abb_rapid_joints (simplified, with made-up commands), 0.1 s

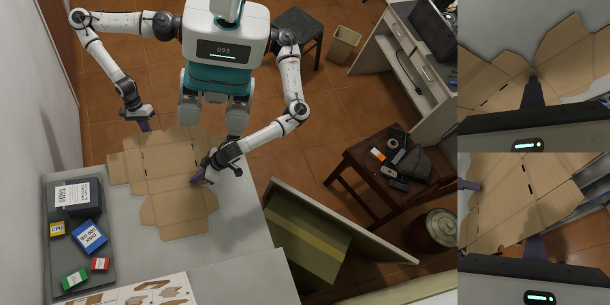R joints 71 89 -96 133 -109 37 -115, 382 -252 825, 39 41 -83, -19 -84 -50, 0. L joints 79 14 -85 69 -86 64 -47, 557 -56 859, 6 -47 -88, 99 -10 12, 0. Torso joints 326. Base. Camera 1146 -33 2144, -49 7 -87, -7 99 12
T_ROB_R: MoveAbsJ [70.7,88.6,-96.4,132.5,-109.1,37.4,-115.1], v10, fine, tool0;
T_ROB_R: g_MoveTo 0.0;
T_ROB_L: MoveAbsJ [79.5,14.0,-84.7,68.5,-85.8,64.2,-46.6], v10, fine, tool0;
T_ROB_L: g_MoveTo 0.0;
Set_torso [325.6];
Set_base [0.0,0.0,0.0];

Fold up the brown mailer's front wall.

T_ROB_R: MoveAbsJ [75.4,89.2,-90.5,133.8,-98.5,47.0,-118.1], v300, fine, tool0;
T_ROB_R: g_MoveTo 0.1;
T_ROB_L: MoveAbsJ [78.9,13.6,-85.2,68.0,-85.7,64.4,-46.8], v80, fine, tool0;
T_ROB_L: g_MoveTo 0.2;
